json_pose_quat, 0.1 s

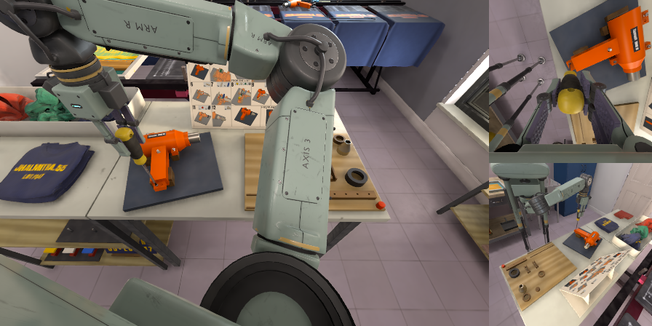R 428 373 241, 1 0 -100, 98 18 1, 31. Base. Head 20 50. Camera 228 26 536, 60 22 -77, 34 -94 0
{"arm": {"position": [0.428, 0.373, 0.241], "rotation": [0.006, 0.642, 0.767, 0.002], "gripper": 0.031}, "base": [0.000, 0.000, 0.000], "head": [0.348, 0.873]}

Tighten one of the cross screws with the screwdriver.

{"arm": {"position": [0.431, 0.373, 0.236], "rotation": [0.008, 0.816, 0.578, 0.004], "gripper": 0.022}}
